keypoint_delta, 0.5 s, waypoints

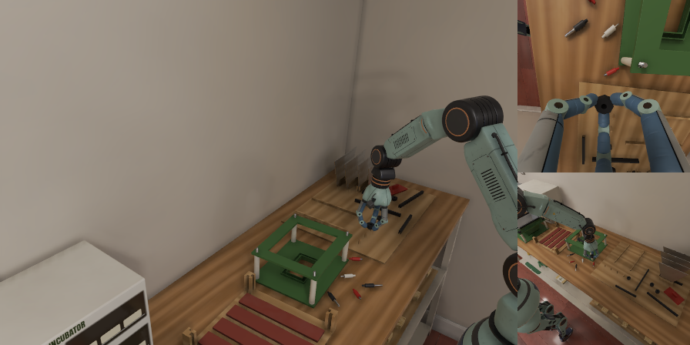R 399 771 1200, -6 100 -3, -50 0 86, 21, tips 0 -18 146, 17 10 146, -16 10 146. Base. Camera 1739, 1 44 90, 100 -2 0

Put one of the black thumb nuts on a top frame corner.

R500500418503501529497499479t500511495i486492493m513492493 B500500500
